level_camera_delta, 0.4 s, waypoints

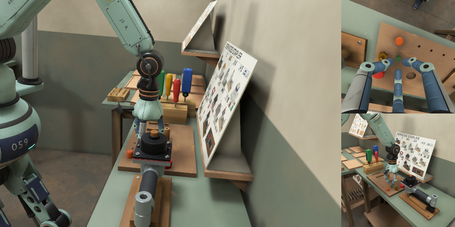R -47 395 737, -1 100 0, 24 1 97, 22, tips 0 -19 147, 16 10 147, -16 9 147. Base. Camera 466, 3 37 93, 100 -8 0

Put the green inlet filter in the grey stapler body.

R500506502500500500501t500500501i500500500m500500500 B500500500
